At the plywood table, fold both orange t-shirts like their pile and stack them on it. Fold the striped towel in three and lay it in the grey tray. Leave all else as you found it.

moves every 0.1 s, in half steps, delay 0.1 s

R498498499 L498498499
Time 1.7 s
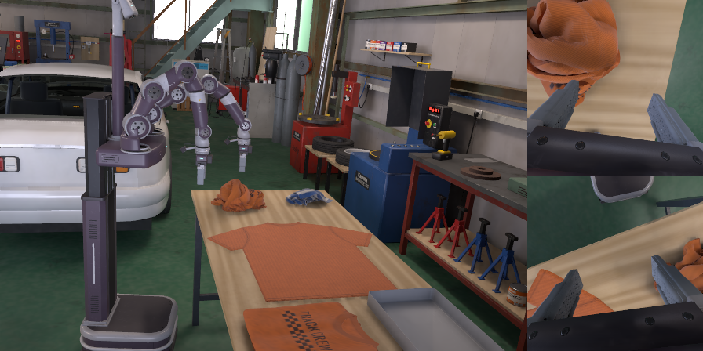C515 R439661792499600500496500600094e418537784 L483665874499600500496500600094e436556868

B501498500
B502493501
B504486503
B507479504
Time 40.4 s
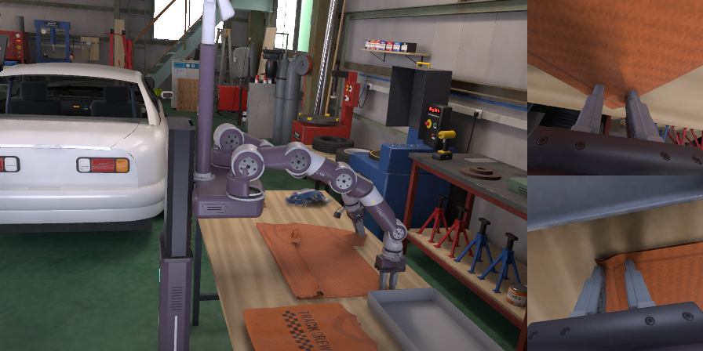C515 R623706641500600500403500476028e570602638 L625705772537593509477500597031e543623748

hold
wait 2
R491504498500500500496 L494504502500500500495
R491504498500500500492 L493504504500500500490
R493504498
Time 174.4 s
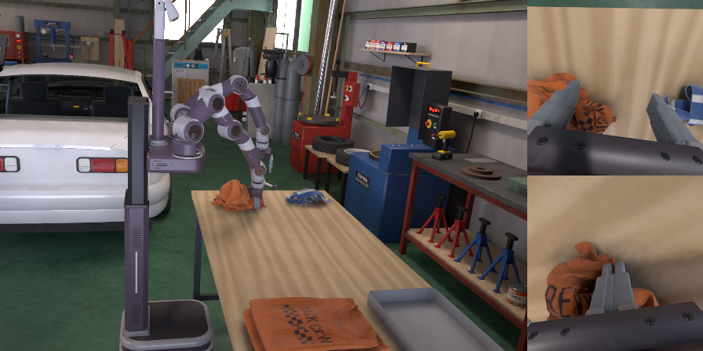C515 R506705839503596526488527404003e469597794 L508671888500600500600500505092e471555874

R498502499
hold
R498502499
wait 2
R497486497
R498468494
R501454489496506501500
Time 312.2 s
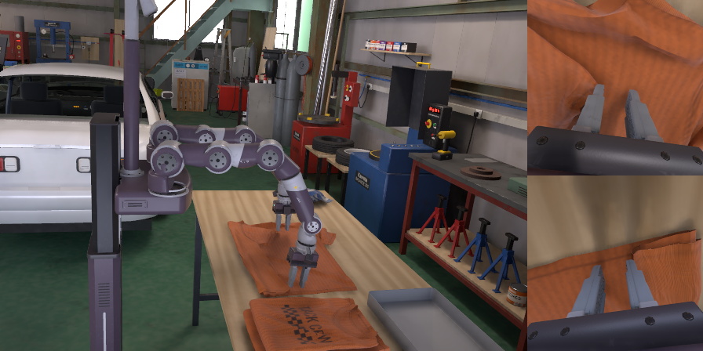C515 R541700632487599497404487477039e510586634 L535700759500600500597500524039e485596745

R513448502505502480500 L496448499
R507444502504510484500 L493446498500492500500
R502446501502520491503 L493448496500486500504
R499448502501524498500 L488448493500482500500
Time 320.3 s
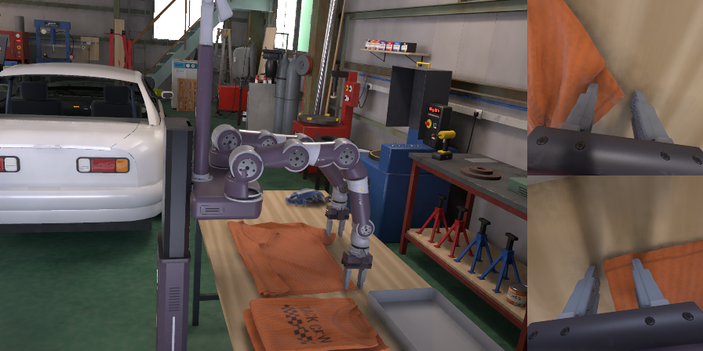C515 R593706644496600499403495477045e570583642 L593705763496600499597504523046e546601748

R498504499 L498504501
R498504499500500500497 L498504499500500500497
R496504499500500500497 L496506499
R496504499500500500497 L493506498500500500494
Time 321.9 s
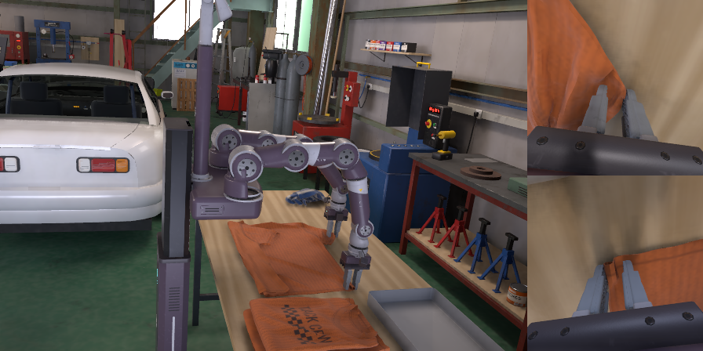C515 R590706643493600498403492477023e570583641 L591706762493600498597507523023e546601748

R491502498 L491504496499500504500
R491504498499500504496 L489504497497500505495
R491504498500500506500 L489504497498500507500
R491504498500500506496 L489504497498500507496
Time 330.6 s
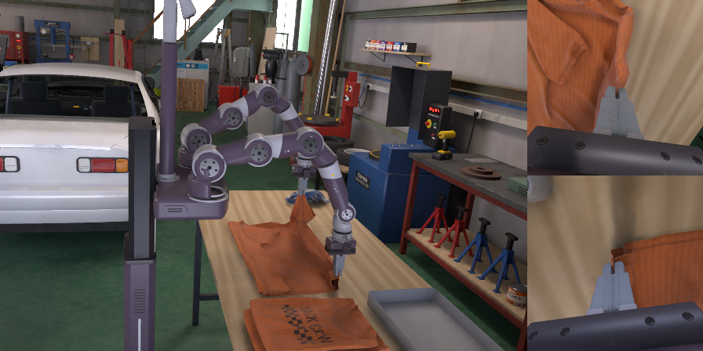C515 R577691639500600500403500477003e539574635 L552658756499600500597501523003e504551739

hold
hold
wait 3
R491498498 L482502497
R485500498 L465506494
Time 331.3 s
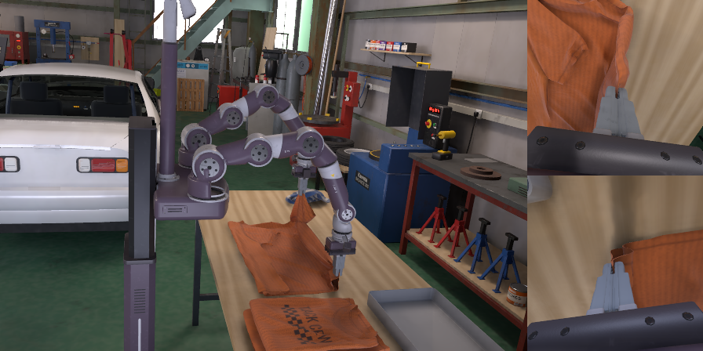C515 R577691639500600500403500477003e539574635 L552658756499600500597501523003e504551739

R481500499 L450512492
R479500498 L443516490
R480502495 L440518488499500498500
R480504495 L445522489
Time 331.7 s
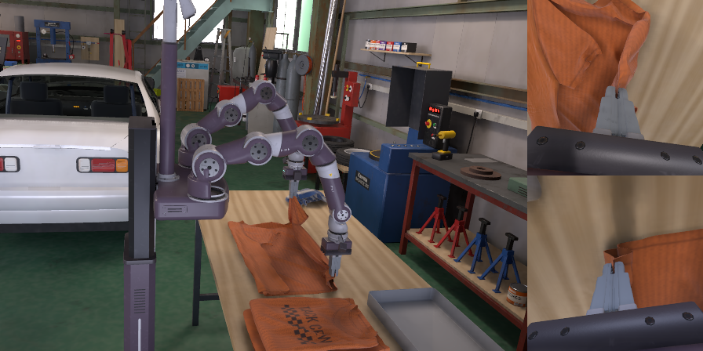C515 R573691638501600500403501477003e539573635 L541661754500600500597500523003e501548739

R480506497 L447528488
R482506497 L449532488
R484506494 L451534487
R484508494 L451538489
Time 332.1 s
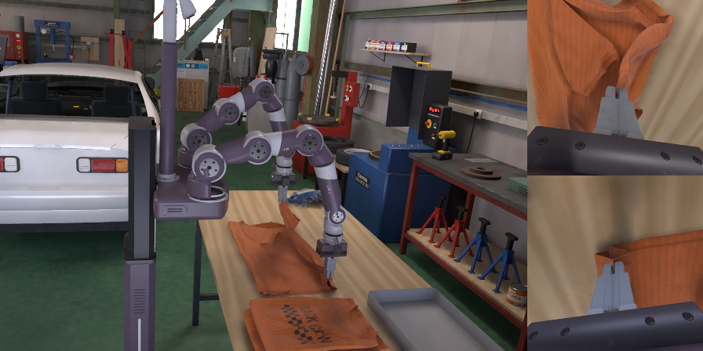C515 R569693637500600500403500476003e539572634 L529668751500600500597500523003e500547740

R484508496 L451542489
R484508496 L454542491
R482508497 L455542490502500499500
R484510496 L453542489
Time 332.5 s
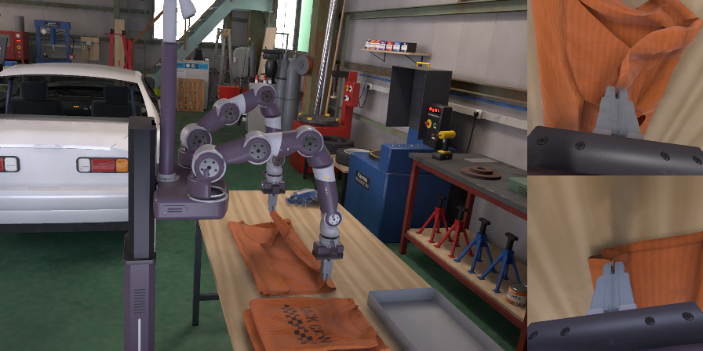C515 R566695637500600500403500476003e539573634 L521676749500600500597500523003e502551742

R484510496501500498500 L453540489501500498500
R484508496501500496500 L454538491503500495500
R484508496502500493500 L453538489502500493500
R484510496502500493500 L455538490502500493500
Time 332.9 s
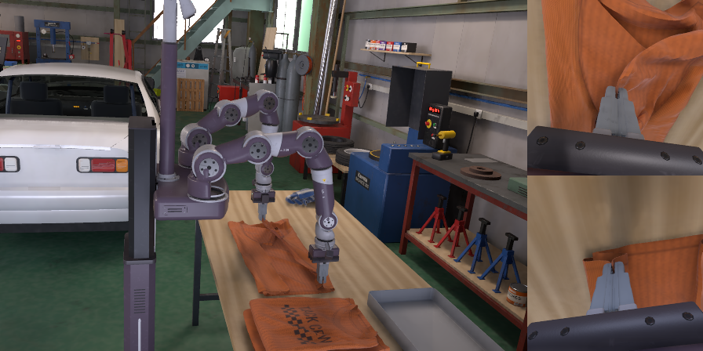C515 R563698636503600501403503476003e539574634 L510687747503600501597497523003e505558744

R486510496502500493500 L454540491500500494500
R486510496500500494500 L455538490500500494500
R489506497501500496500 L464532492503500495500
R489504497501500496500 L473522493
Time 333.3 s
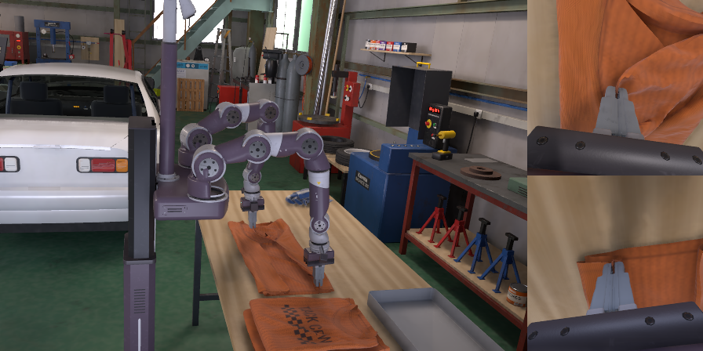C515 R560700635507600501403507477003e539575633 L500695744507600501597492523003e506568748

R493502498501500498500 L484510496
hold
hold
hold
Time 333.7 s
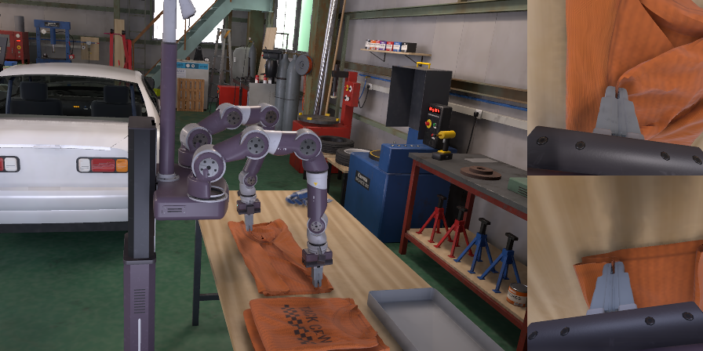C515 R559701635508600502403508477003e538575633 L498698744508600502597492523003e507572749

L500498500499500498500
hold
R498498499502500499526 L498498499500500500526
R493502498 L495504497
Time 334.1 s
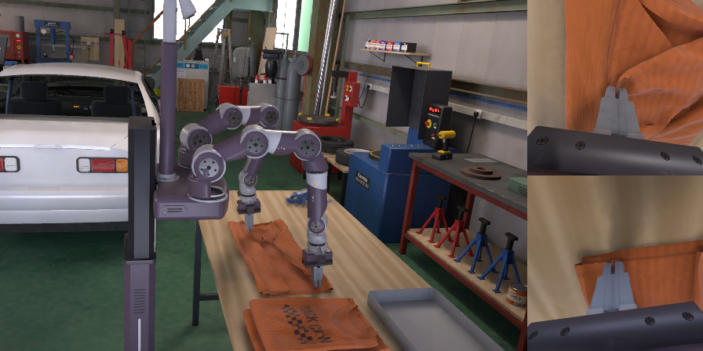C515 R559701635508600502403508477007e537576633 L498698744509600502597491523003e507572749

R484508496502500499510 L491512498499498498527
R477506494 L484510496
R475502493 L477504494500500500500
R475498493 L475500493
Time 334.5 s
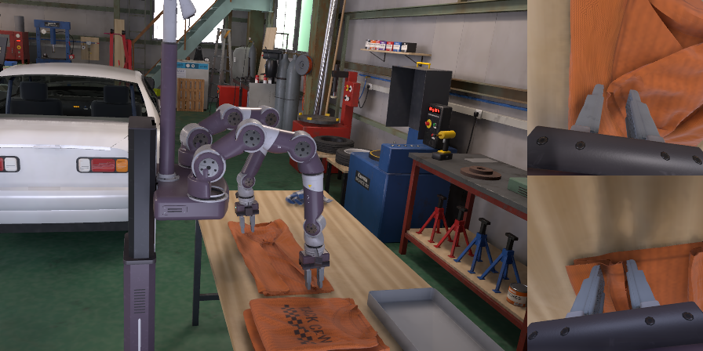C515 R556702634508600503403509477032e534577631 L496699743509600502597491524032e507575750

R473498493 L473498493
R473498493 L474498495
R475500493 L474498495
R475500493 L473498493
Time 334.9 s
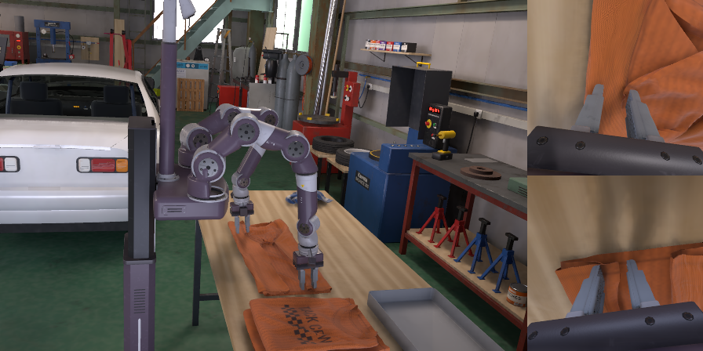C515 R551702633509600503403509477032e529577630 L490700742509600502597491524032e506576751

R473500493 L473500493
R474498495 L473500493
R474498495 L473498493
R480500495 L480498495
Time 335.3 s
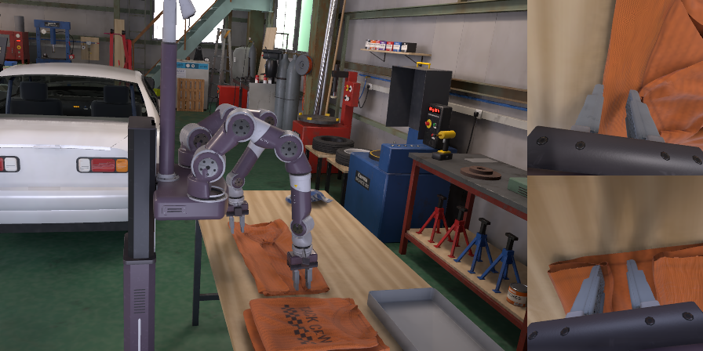C515 R546702632509600503403509477032e524577629 L485700740509600502597491524032e505579753

hold
hold
hold
hold
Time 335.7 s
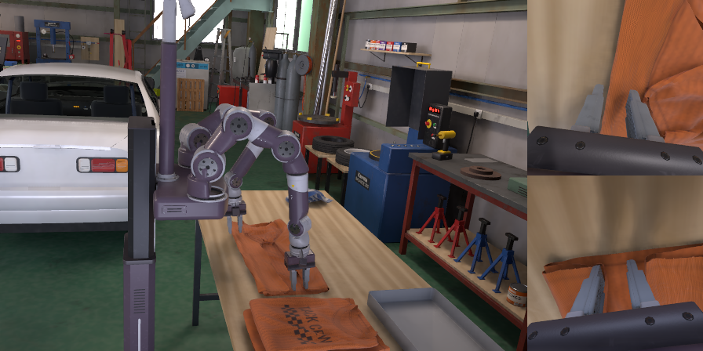C515 R544702631508600503403509477032e522577629 L483699740509600502597491524032e505580754

hold
R498476499497506505505 L499478496499494504505
R496454499496510509508 L503458495498490509508
R496452499497514511500 L508456493499486511500
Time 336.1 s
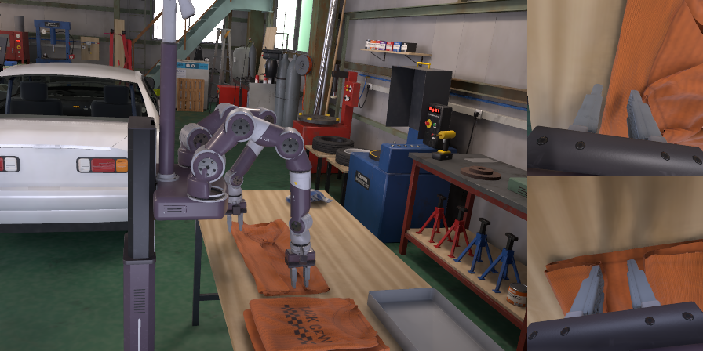C515 R544700631507600502403507479034e524575629 L483698740507600502596492525035e505577753

R495458497498516509500 L510460491498484509500
R493464498500516506500 L510464493498484507500
R494476500499510504500 L505478496497490503500
L498492499498496501500
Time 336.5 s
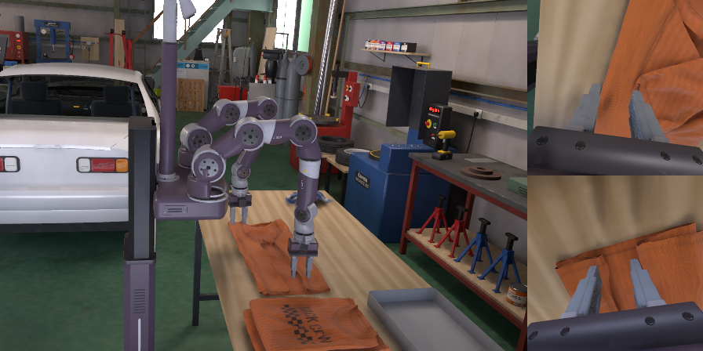C515 R544690631500600500400500490040e533564630 L486688738500600501593499537040e505565747

hold
R498492499500506500500 L504494499500496500500
R499472498500518500500 L515476494500484500500
R499456498502526499503 L523460487500474500503
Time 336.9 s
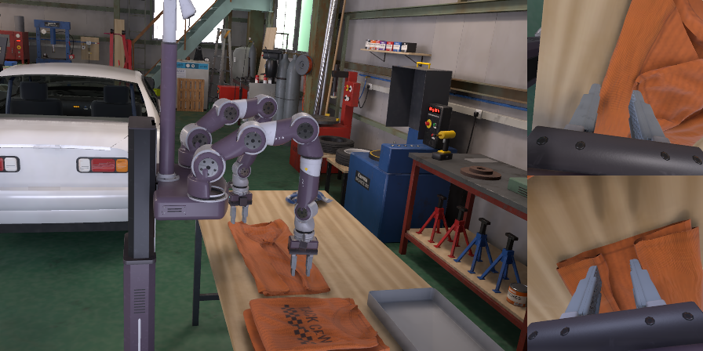C515 R543689631500600500400500494040e534563631 L487687738500600500591500540040e504563746

R497452497500530500500 L529456485500470500500
R499456496498530501500e482464501 L533460484500470500500e483450463
R504460499498530501500 L537464485499470498500
R501456496499534502500 L540468486499470498504
